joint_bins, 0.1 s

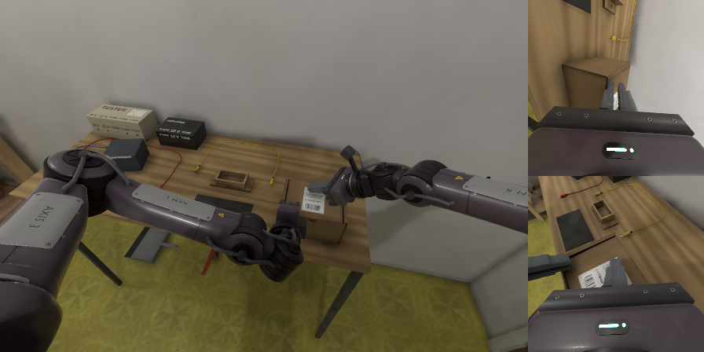R joints 93 37 -116 86 -13 15 -98, 620 -15 115, 32 73 -61, 92 -40 0, 0. L joints 78 32 -111 116 -11 -82 30, 536 39 113, 91 2 -42, 42 2 91, 7. Torso joints 742. Base. Head 13 44. Camera 134 18 617, 70 16 -70, 22 -97 0

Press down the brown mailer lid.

129 132 127 129 128 131 126 1 128 128 128 128 128 128 128 21 128 128 128 128 128 128
